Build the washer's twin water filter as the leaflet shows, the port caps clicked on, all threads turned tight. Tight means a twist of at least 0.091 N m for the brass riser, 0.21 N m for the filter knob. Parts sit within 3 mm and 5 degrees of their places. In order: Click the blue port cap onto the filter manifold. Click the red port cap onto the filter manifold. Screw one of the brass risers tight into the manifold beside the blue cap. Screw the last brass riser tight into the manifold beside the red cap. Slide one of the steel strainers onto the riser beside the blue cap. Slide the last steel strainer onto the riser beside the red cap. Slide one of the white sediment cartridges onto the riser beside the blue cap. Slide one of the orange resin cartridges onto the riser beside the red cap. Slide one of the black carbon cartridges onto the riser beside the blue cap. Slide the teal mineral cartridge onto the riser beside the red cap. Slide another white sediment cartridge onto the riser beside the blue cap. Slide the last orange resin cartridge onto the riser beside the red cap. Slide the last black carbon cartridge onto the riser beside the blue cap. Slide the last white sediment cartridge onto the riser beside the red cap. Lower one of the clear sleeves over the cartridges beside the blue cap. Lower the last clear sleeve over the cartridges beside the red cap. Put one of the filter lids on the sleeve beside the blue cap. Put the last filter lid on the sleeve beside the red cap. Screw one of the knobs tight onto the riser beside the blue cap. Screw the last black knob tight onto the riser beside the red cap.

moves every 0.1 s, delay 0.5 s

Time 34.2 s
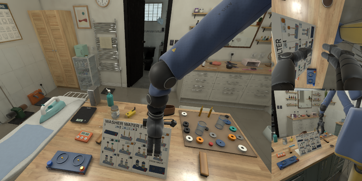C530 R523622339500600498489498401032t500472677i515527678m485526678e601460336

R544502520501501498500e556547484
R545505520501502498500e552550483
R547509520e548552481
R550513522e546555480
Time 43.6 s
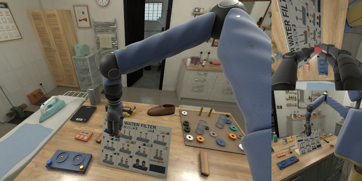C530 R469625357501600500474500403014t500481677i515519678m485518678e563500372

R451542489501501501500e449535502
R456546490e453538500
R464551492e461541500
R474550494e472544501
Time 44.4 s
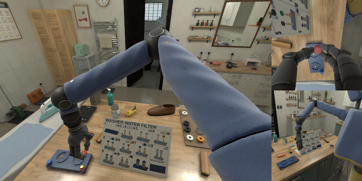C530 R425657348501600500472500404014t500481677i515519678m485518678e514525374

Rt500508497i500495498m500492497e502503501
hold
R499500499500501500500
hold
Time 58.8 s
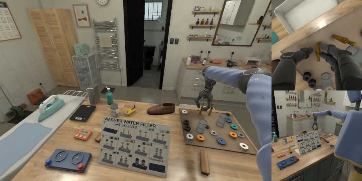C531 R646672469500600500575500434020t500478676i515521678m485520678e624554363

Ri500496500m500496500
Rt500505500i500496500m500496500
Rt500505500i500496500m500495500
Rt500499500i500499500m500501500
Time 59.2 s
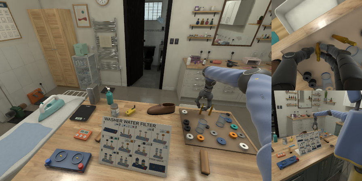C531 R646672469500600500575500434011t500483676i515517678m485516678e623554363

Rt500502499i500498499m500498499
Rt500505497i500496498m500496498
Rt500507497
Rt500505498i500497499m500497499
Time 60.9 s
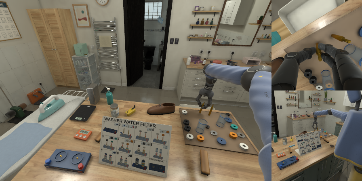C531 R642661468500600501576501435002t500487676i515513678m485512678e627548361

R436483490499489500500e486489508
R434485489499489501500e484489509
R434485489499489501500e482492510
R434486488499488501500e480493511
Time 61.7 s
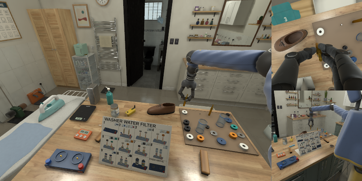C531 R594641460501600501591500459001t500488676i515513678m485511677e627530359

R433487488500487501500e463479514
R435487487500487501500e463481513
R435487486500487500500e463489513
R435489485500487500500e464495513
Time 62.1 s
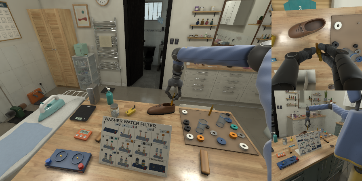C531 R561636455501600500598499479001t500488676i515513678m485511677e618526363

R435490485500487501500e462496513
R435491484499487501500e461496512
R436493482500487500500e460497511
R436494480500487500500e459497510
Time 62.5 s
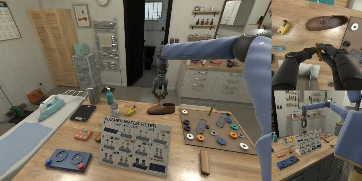C531 R537631450501600500600499497001t500488676i515513678m485511677e603517368

R436495478500486501500e459498509
R436495477500486501500e458499508
R438498475500487500500e457502507
R438500473500487500500e456501505
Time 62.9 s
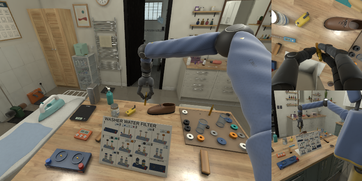C531 R509628444501600500599499517001t500488676i515513678m485511677e587514373

R438502472500487501500e456502504
R440503471500487501500e456503503
R441506468500487500500
R443508466500487500500
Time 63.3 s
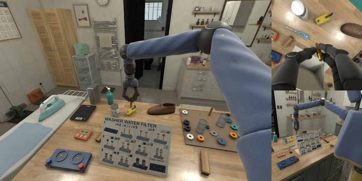C531 R481627434501600500593499537001t500488676i515513678m485511677e568512376

R444509465500487501500
R445510463500488501500
R448513461500488501500
R449516459500488500500
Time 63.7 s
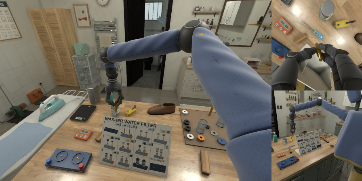C531 R455630421501600500584499555001t500488676i515513678m485511677e549512376

R450517458500488500500
R450517457500488501500
R451517457500489501500
R452518457500489500500
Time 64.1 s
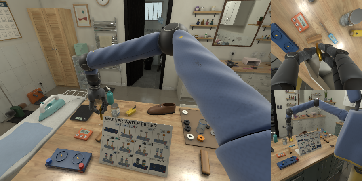C530 R431635405500600500571500570001t500488676i515513678m485511677e530515375

R452518457500489500500
R452518457500490501500
R454519459500491501500
R458520463500491501500e458521483
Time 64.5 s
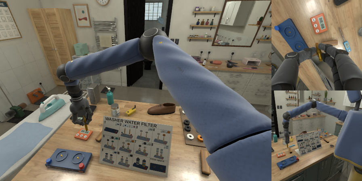C530 R410644387500600500558500582001t500488676i515513678m485511677e511520372

R469520473500494500500e469522487
R483519484500496500500e482520493
R493511493
R499503498
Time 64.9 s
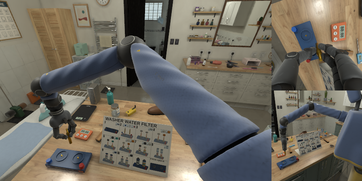C530 R389652369500600500544500590001t500488676i515513678m485511677e490526364

hold
R501498499501500501500
hold
hold
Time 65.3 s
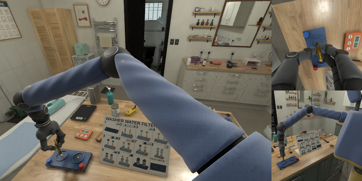C530 R380661361501600500538500593001t500488676i515513678m485511677e480533360

R501499499
hold
hold
hold
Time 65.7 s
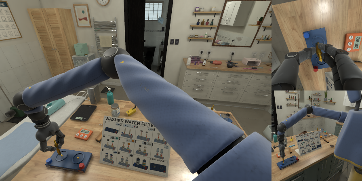C530 R380661361500600500538500593001t500488676i515513678m485511677e480533360

hold
hold
R501499500
R501499501
R501499500
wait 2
R500502499502500500500
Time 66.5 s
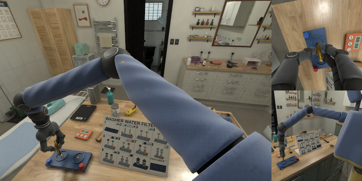C530 R380661361500600500538500593001t500488676i515513678m485511677e481533360

R500505499504500499500
R501507498
R500506498502500500500
R500506499
R501505499
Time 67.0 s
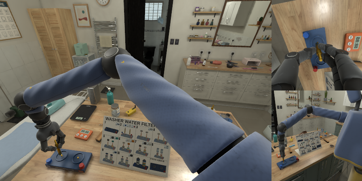C530 R380661361500600501538499593001t500488676i515513678m485511677e481533360

R501504499
R501503499
hold
hold
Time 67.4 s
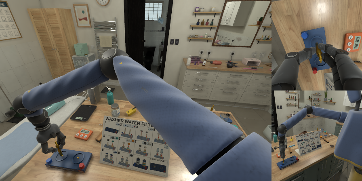C530 R380665361500600505538495593001t500488676i515513678m485511677e479534360

R500500500499512500500
R500500500499526500500
R500500501499539500500
R499500501498548501500
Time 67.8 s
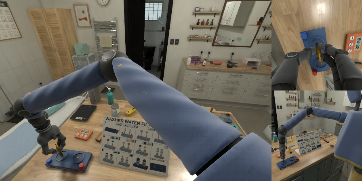C530 R380666361500600505538495593001t500488676i515512678m485511677e479535360

R500500501498552501500
R501500502499553501500
R501500502500553501500
R501500501500551501500
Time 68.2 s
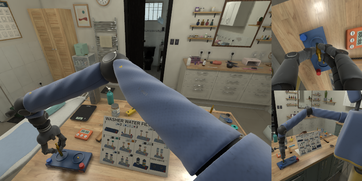C530 R380666361501600504561496579001t500488676i515512678m485511677e479540361

R502500501500550501500
R502500501500550501500
R502501501500550500500
R503500501499550500500
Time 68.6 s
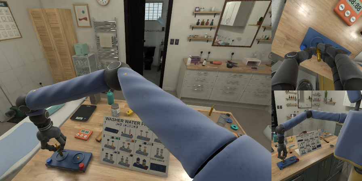C530 R379666362501600500599499513001t500487676i515511678m485510677e482551363

R503500500499550500500
R503500500500549499500
R504500499500548499500e499511499
R503500498500547500500e503504501
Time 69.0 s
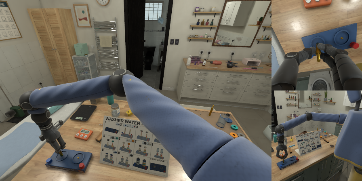C530 R379666363500600500581501441001t500487676i515511677m485510677e485559364

R503500498500546500500e502501501
R504500498500545500500e501502501
R503500498500545500500e499502500
R503500497500546499500e500501499
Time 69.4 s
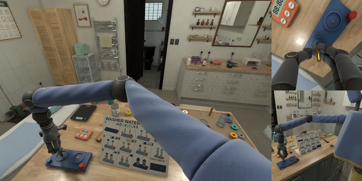C530 R380667363500600500518500402001t500487676i515511677m485510677e486565365

R502500497500546500500e500502500
R502500497500545500500e501502500
R502500497499546500500e500502500
R501500497499546500500e497503499
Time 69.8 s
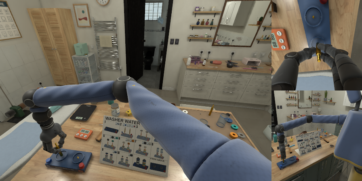C530 R381666363499600500451500413001t500488676i515511677m485511677e487564365

R500500497500546500500e499502499
R500500497500546500500e498501499
R500500497500546500500e498502499
R499500497500545500500e496502498
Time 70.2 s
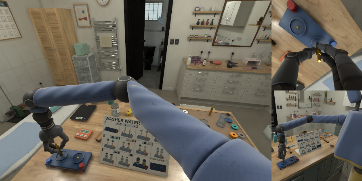C530 R382666363500600500406500465001t500488676i515512678m485511677e488565366

R499500498500540500500e497492499
R499500498499533500500e494479499
R500499498499521500500e496480499
R500500499500508500500
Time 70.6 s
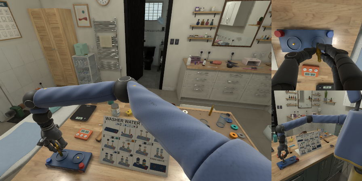C530 R382667362500600500406500534001t500488676i515512678m485511677e487565366

hold
hold
R500500499500498500500e497499499
R500500499500495500500t500504498i500498499m500498499e496494499
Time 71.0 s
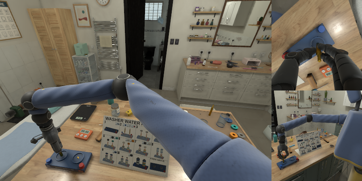C530 R381667361500600500439500579001t500488676i515512678m485511677e486559365

R501500500500485500500t500498500i500502500m500503500e498490499
R501499500500474500500t500493501i500506501m500507501
R501499500500463500500t500492501i500507500m500508501
R501499500500455500500t500493501i500506501m500507502
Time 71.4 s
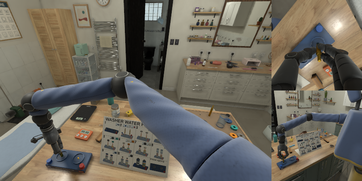C530 R381668361500600500441500581001t500488676i515512677m485511677e486558365

R501498501500452500500t500497500m500504500e495480497
R501497500501451500500i500501500m500501500
R500497500501450500500
R499498501500450500500e492483494
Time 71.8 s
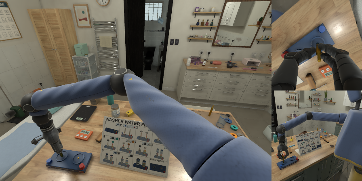C530 R382668362500600500421500561009t500484676i515515678m485515677e485554365

R499498502500450500500
R499499501500449500500e491479492
R498499500500449500500
R498498500500449501500
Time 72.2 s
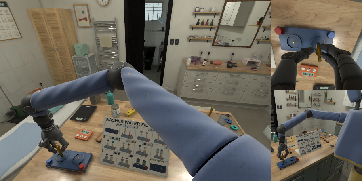C530 R382668362500600500400500491017t500479676i515519678m485519678e483545363

R499499499500449501500e489479489
R498498499501449500500
R498498499501449500500
R498498499500449500500
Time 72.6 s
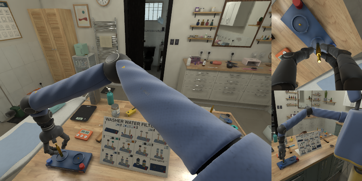C530 R381668363500600500435500424017t500479676i515519678m485519678e479535360

R498499498500449500500e486481484
R498499498500450501500
R499498497500453501500
R500498497501457500500
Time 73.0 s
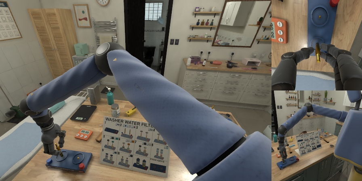C530 R380668363500600500508500400017t500479676i515519678m485519678e475524354

R500498497501459500500e495499496
R500499498500460501500e503506505
R501500499500460501500e500504502
R501499498500459500500e499504501
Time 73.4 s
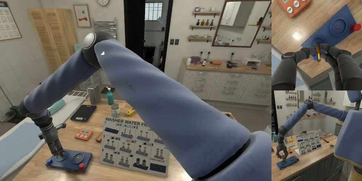C530 R380668363500600500580500441017t500479676i515519678m485519678e469515347

R500498497500459500500e499503500
R500498497500459500500e500503501
R501498497501459500500e501505503
R502498498501460500500e501503502
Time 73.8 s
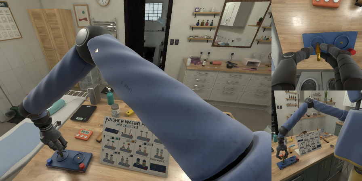C530 R380668363500600500600500491017t500479676i515519678m485519678e468514346

R502499498500460500500e499501499
R502499498500459500500e501502501
R502499498500461500500t500505500i500495500m500495500e502505503
R502499498500466500500e505509507
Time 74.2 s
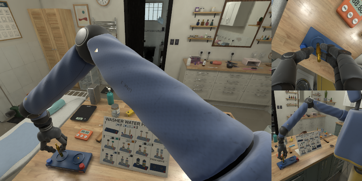C530 R380668362500600500585500552017t500479676i515519678m485519678e468514346

R502499499500475500500i500495500m500495500e504508506
R502499499500488500500t500505500i500495500m500499500
R500499498i500495500m500501500
Rt500505500i500500499
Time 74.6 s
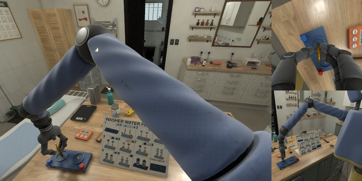C530 R380668361500600500539500592017t500479676i515519678m485519678e469514346

R500499498500505500500t500501500i500498499m500499500
R500499499500516500500t500503499i500496499m500496499
R499499500500529500500t500503498i500494498m500494498
R500499500500542500500t500504498
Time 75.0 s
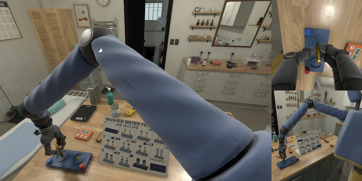C530 R381668361500600500510500599006t500486676i515514678m485515678e470515348

R500498500500550500500t500505497i500495498m500495498
R499498501500552500500m500495498
R500499501500553500500t500506497m500495498
R500498501500553500500i500495498
